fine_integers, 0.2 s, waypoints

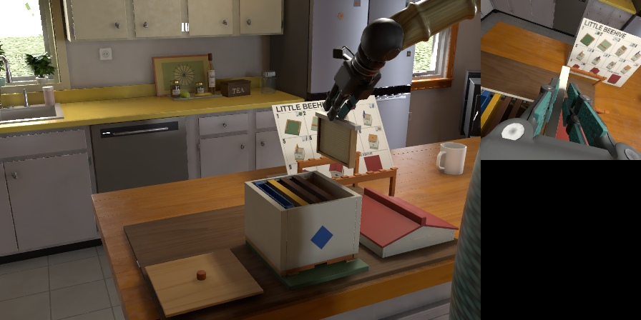R 750 -110 335, 68 -1 -74, -1 -100 0, 17. Base. Camera -205 550 567, 88 -37 -30, -39 -92 -1
75040,-11035,33478,29248,-106,11382,1743,0,0,0

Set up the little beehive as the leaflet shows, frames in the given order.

71383,-7492,34045,29276,-98,11325,1268,7,2,-1
